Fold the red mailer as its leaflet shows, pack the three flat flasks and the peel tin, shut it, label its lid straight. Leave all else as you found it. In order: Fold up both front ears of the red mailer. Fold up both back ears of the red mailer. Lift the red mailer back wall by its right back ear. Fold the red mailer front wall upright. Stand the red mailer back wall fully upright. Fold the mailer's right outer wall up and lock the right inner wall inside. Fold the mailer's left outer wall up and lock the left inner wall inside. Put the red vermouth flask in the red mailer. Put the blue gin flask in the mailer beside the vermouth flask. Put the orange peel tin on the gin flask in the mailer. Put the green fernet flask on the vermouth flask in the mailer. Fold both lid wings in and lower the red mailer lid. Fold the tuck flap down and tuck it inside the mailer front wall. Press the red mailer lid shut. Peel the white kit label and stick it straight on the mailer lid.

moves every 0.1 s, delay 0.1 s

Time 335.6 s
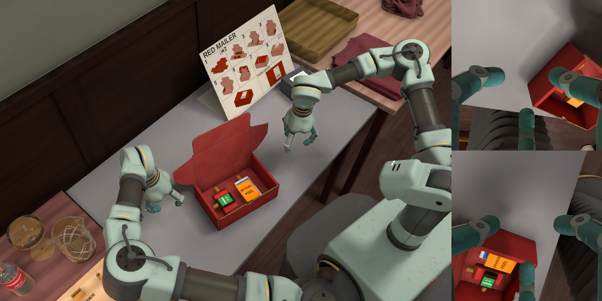C553 R556752449497600499555500416061t500461647i533519646m467520647e626676456 L454748393522597514489488599051t500533647i529483646m471483647e452682315

R504489518495467514500 L488489513518530492500
R499489518495467517500 L490490518518529495500
R496490518496468518500 L492490523518528497500
R495490517498469520500 L497492527516524499500
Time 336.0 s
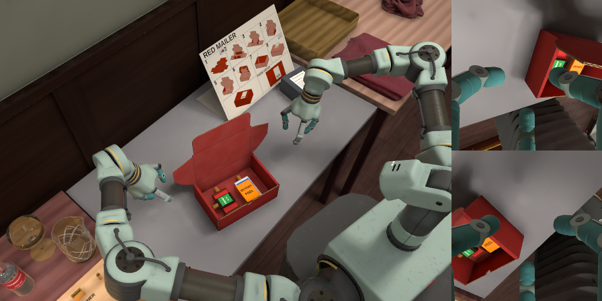C553 R555748457478597487586513450061t500461647i533519646m467520647e637681457 L450744401539589525527463589051t500533647i529483646m471483647e452686319

R494490517499469521500 L503495528512519500500
R490489518501470520500 L511499526507512501500
R485489518503470519500 L518504522e505502524
R478491516504474516500 L520507518
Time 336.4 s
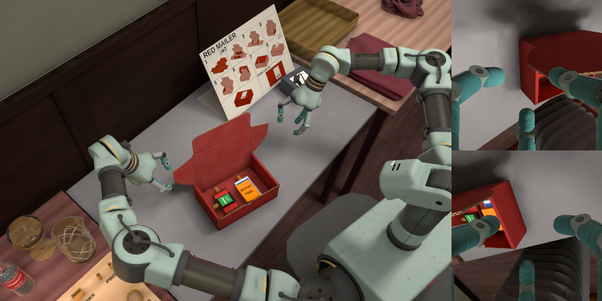C553 R550744464461589476592536485061t500461647i533519646m467520647e641687458 L454744411542587526539456581051t500533647i529483646m471483647e454688328

R473494510505479512500 L521508515500499500500
R471499502504487507500 L518507512499499499500
R472503493 L514505508499499499500
R475506489 L509503505
